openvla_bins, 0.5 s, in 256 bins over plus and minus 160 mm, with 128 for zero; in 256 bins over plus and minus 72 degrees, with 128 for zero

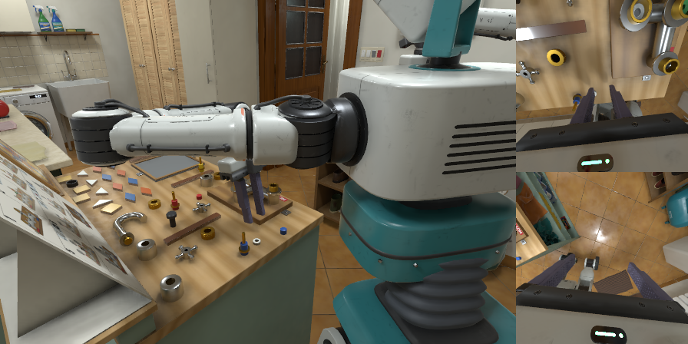R 460 -168 861, 2 91 42, 98 -9 16, 128. L -10 110 763, 17 94 31, 67 -34 66, 36. Base. Camera 481, -2 -91 -42

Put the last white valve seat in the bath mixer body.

128 128 128 128 128 128 255 131 157 110 124 125 124 73 128 128 128
